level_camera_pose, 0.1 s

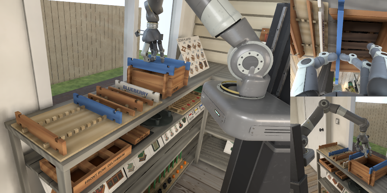R 44 262 1133, 0 100 -1, 54 1 84, 5, tips 0 -16 158, 30 94 176, 0 13 160, -30 94 177. Base. Camera 448, 2 39 92, 100 -6 0
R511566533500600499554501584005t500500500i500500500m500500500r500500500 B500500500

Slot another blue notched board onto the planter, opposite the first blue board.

R511567533500600499554501584000t500506497m500491494
